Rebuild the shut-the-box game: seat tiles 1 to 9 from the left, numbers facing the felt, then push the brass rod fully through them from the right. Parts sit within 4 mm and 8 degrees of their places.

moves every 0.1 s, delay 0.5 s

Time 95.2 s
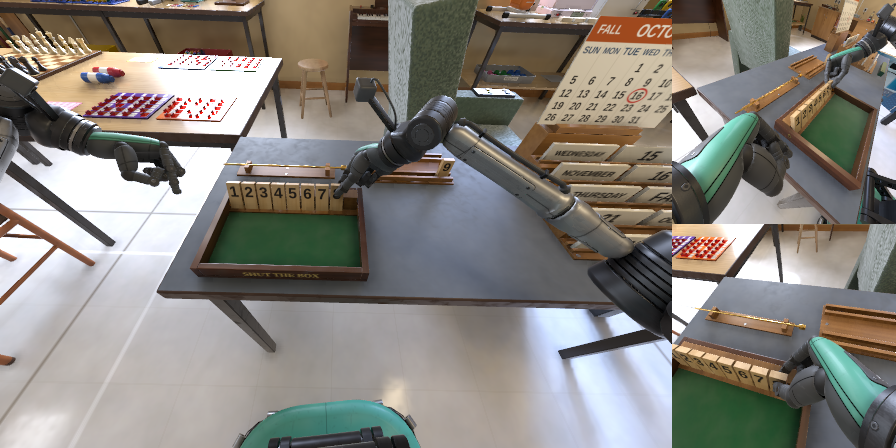C551 R505582341442578477506532594002t515534624i516556626m507545563r490542556l478542551e598558277 L426576334551570450441486420000t521456581i518452625m506457574r490460566l478461560e396561260 E495533

R500499498t501509498i501490497r499501500
R500498497t500503499i500497499r500501500
R500497497t500499500i500501500r500499500
R500496499t500499500r500499500
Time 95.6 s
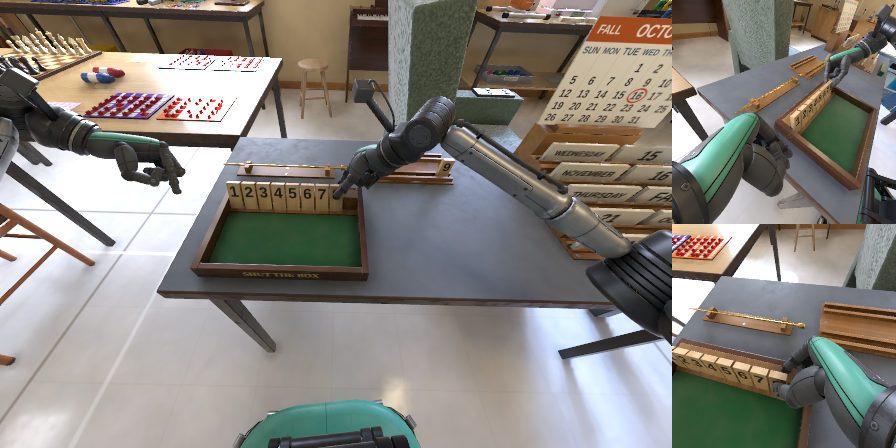C551 R505583341441577477506533594002t515534624i516555626m507545563r490542556l478542551e598558278 L426576334551570450441486420000t521456581i518452625m506457574r490460566l478461560e396561260 E495533

R500489502t500498500i500502500
R502483506t501498500i500502500
R513479512502499500500t500495500i499507499m500500502r500500501l500499501
R527480516504499500500t500492500i499511499m500501504r500498503l500500503
R540485518505499500500t499494500m500499505r500499506l500499504e520489489
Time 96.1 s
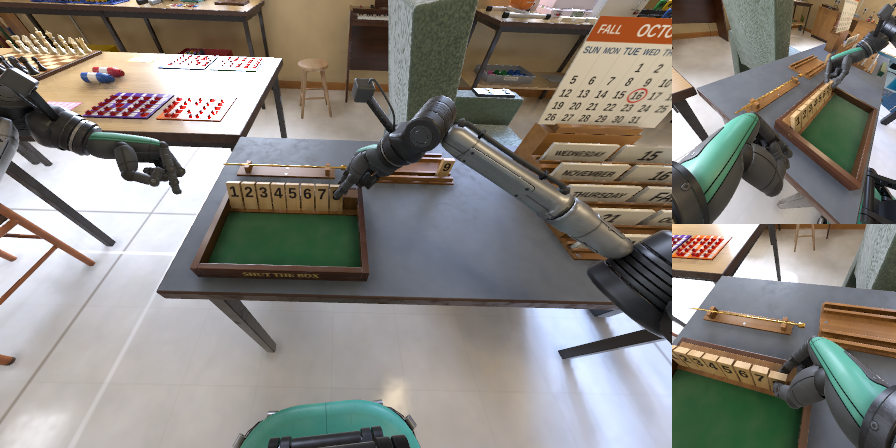C551 R505582340441578477506533594004t515532624i516557626m507545563r490542556l478542551e599558277 L426576334551570450441486420000t521456581i518452625m506457574r490460566l478461560e396561260 E495533

R548492517506500500500t500498500i500505500m499498507l501497504e524490484
R552495517507500500500t500501500i500501500r500500503l501498504e524492481
R551496517507499500500m500499504r500500502l501499503e522494480
R551496517507499500500m500500502r500500502
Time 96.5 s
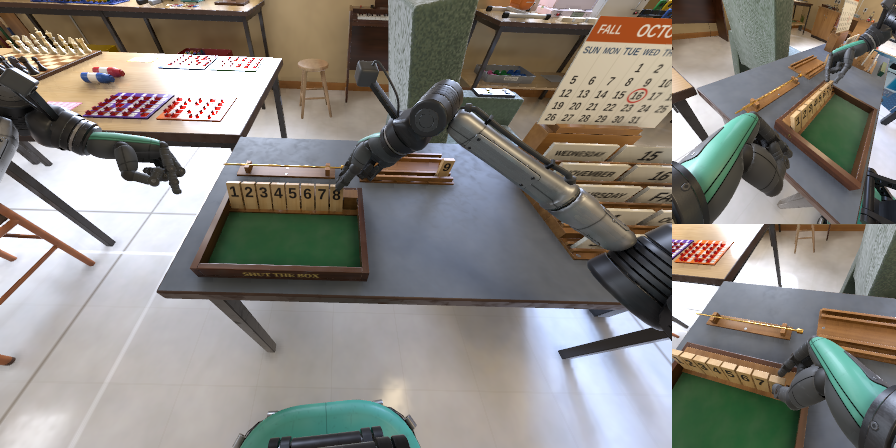C551 R507577343442578477506532594008t516529624i516560626m507545564r490542557l478542551e598556278 L426576334551570450441486420000t521456581i518452625m506457574r490460566l478461560e396561260 E495533

R551496517506499500500m500500502r500500502l500500502
R551496517506499500500r500500502
R550496517507499500500r500500502
R549500517507500499500
